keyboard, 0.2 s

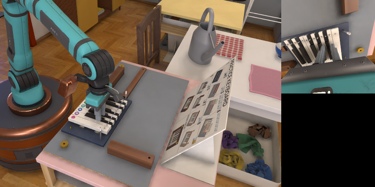R -101 651 637, 0 100 0, -36 0 -93, 20. Camera 731, 5 64 76, 100 -8 0

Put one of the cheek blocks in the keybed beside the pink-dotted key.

> d17 r20 s17
